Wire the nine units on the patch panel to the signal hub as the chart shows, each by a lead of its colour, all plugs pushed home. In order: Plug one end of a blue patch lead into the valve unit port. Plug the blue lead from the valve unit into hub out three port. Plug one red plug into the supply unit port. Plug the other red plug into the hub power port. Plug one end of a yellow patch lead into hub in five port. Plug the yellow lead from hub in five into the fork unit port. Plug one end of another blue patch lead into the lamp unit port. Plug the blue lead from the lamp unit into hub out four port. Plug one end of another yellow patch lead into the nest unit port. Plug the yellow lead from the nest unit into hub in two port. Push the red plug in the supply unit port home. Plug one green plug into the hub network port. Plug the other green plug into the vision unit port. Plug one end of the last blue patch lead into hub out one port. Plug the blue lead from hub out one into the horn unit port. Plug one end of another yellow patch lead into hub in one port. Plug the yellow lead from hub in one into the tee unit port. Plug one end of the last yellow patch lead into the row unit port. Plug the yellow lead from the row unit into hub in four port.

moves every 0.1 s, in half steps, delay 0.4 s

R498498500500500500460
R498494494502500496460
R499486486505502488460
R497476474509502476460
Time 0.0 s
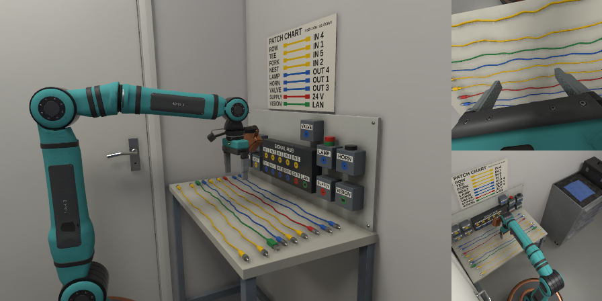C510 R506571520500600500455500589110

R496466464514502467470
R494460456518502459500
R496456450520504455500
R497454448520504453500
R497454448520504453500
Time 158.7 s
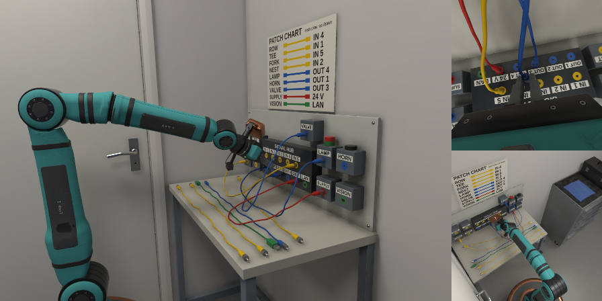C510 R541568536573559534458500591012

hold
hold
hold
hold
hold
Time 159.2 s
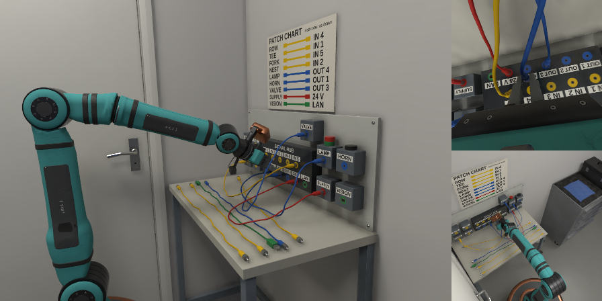C510 R543571533575559530463500593012

hold
hold
hold
hold
hold
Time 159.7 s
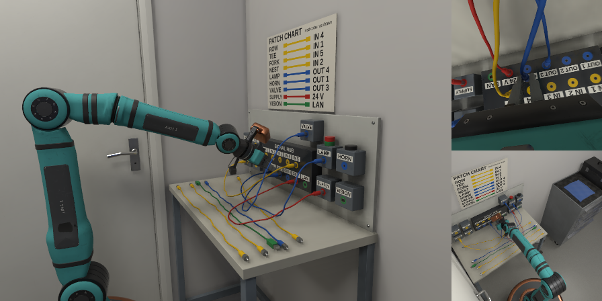C510 R543571533575559530463500593012

hold
hold
hold
hold
hold
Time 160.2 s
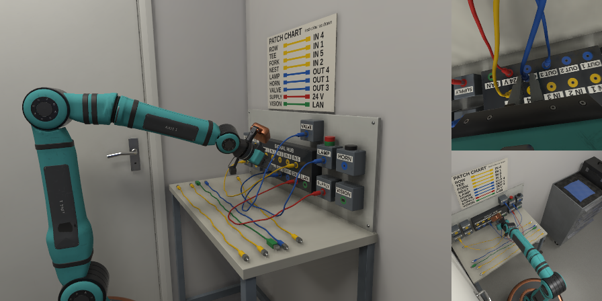C510 R543571533575559530463500593012

hold
hold
hold
hold
hold
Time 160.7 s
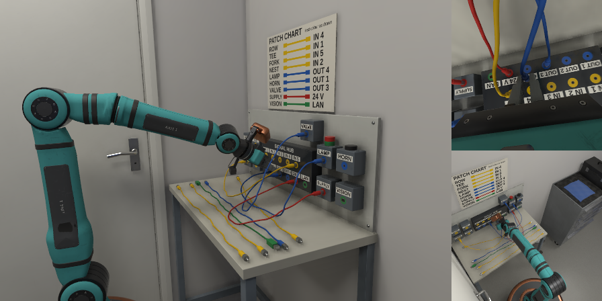C510 R543571533575559530463500593012

hold
hold
hold
hold
hold
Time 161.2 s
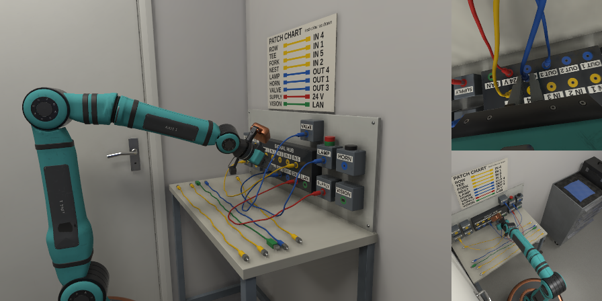C510 R543571533575559530463500593012

hold
hold
hold
hold
hold
